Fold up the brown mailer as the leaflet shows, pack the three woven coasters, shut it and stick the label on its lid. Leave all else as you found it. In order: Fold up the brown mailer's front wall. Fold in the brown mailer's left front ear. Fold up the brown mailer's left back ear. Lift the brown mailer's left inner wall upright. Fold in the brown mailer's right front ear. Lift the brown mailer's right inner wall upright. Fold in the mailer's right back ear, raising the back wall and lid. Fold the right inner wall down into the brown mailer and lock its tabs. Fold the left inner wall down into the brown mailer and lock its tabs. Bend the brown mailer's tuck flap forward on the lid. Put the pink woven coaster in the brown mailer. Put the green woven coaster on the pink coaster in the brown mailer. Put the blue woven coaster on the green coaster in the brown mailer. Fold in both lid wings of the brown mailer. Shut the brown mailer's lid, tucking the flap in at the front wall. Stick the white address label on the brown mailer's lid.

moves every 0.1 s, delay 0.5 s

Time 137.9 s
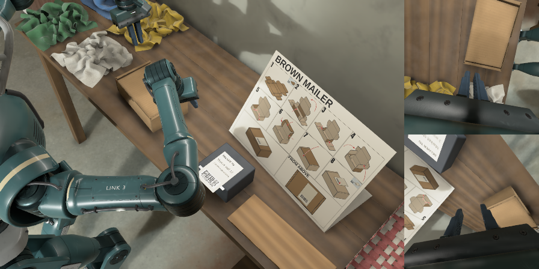C555 R484733436525592531404528494040e484688346 L443738507512598483419499441010e362688507

L500500500
hold
hold
hold
R501500501 B499500499
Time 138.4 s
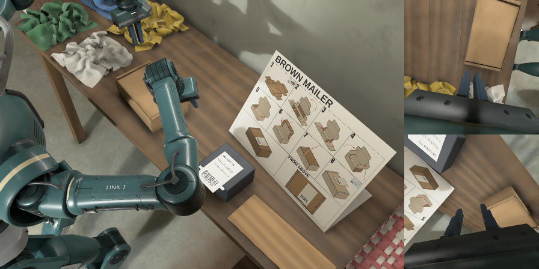C555 R484733436525592530404528494040e484688347 L443737507512598483419500441010e362687507

R503500503500499500500 L501500502500499500500 B498502497
R504500505 L501500504500498500500 B496504494
R505500508500498500500 L501500505500498500500 B494507491
R507500510500498500500 L502500506500498500500 B492508489
R508500511500497500500 L502500507500498500500 B490510487
R510500512500497500500 L502500508500497500500 B490510486
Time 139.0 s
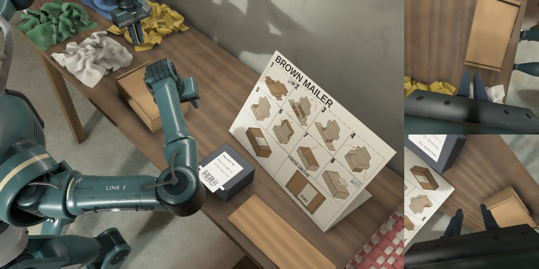C555 R485733436525592530404528494040e484688346 L443738506512598483419500441010e362687507

R509500512500497500500 L502500509500497500500 B490510486
R509500512500497500500 L503500508500497500500 B490510486
R509500511 L503500507500497500500 B491509487
R507499509500498500500 L502499505 B492508489
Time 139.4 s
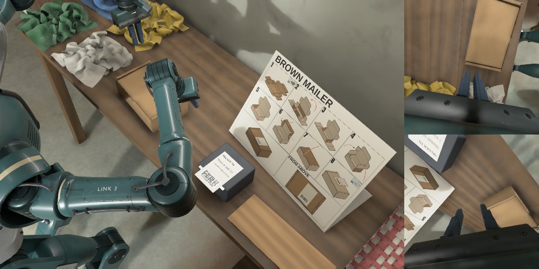C555 R485732436524592530404527494040e480688346 L443738507512598483419499441010e363688506

R505500507 L502500505500499500500 B494506492
R503501504500499500500 L501501503500499500500 B496504495
hold
hold
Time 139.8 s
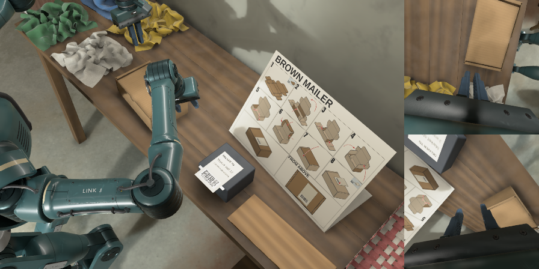C555 R484733436524592530404527494040e473688345 L443738507512598483419499441010e363688506

R501500500
hold
hold
hold
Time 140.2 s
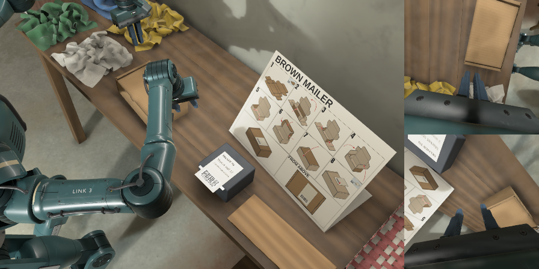C555 R484733436524592530404527494040e468689346 L443738507512598483419499441010e363689505

R503501478499494494500
R505503457499488488500
R506503446499486486500
R505503447498486486500
R506504448497486485500
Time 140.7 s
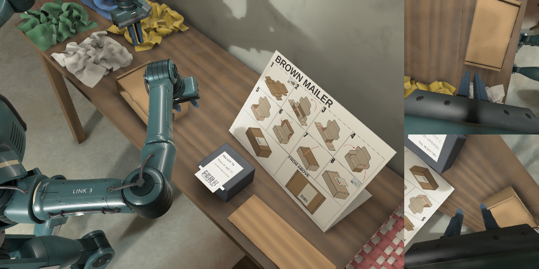C555 R484733436524592530404527494040e468689346 L443738507512598483419499441010e363689505

R506505448498486486494
R505510449498486487500
R505515451498487487500
R504520452498487486500
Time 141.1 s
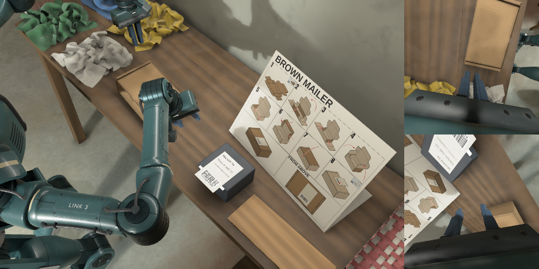C555 R486733422532589533410540481040e466691330 L443738507512598483419499441010e363689505

R504520456498488487500
R502513472499493492500
R501505490
hold
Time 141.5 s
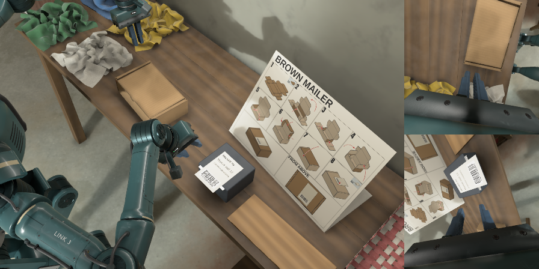C555 R488736400543581539427557463034e455698305 L443738507512598483419499441010e363689505

hold
hold
hold
R507512507
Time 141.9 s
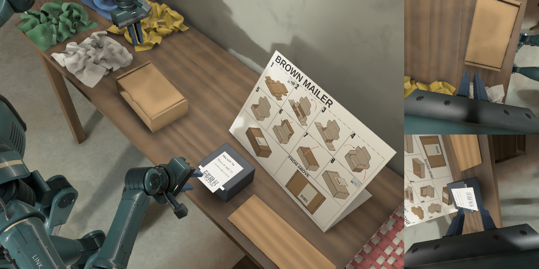C555 R490743383551574544444567451034e438704288 L443737507512598483419499441010e363689505

R514525513
R518530517
R518525516
R511515510
hold
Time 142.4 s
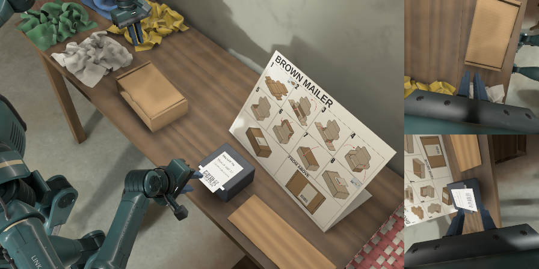C555 R490743383551574544444567451034e438704288 L443738507512598483419499441010e363689505

R500500500
R500500500500500500466
hold
R500500500
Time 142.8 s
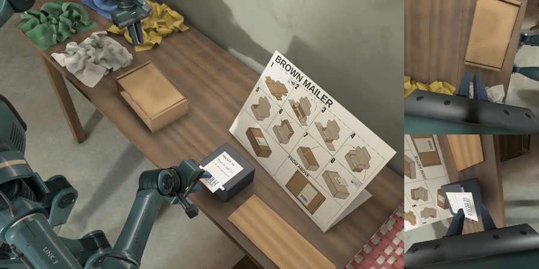C555 R497754389551574544444567451034e446703295 L443738507512598483419499441010e363689505

hold
hold
hold
R500505500
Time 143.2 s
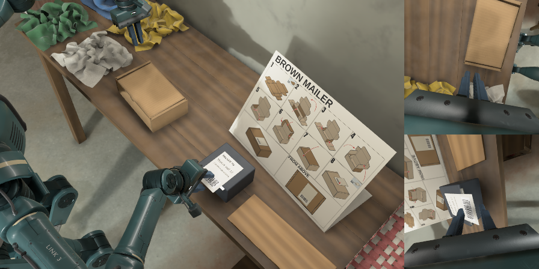C555 R498755390551574544444567451034e447703296 L443738507512598483419499441010e363689505

R499491499500500500500
R499475498501500499500
R496465497501500499500
R499456499502500497500
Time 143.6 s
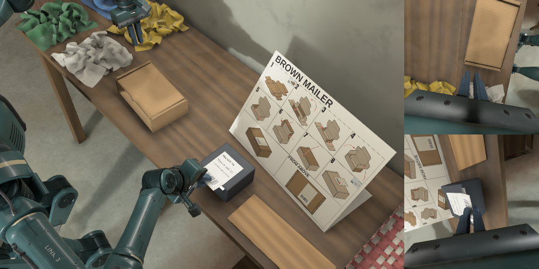C555 R498753390552573545445569452006e446703295 L443737507512598483419499441010e363688505

R500458500502500497500
R501461500502500497500
R500475500
hold
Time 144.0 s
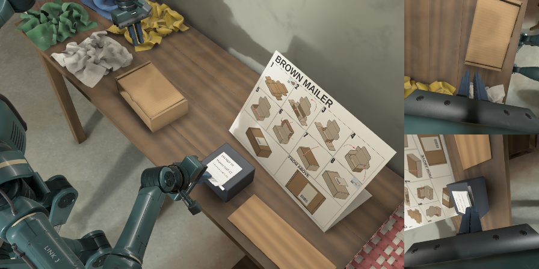C555 R498749390553571546446570453000e445703294 L443738507512598483419499441010e363689506

hold
hold
hold
hold
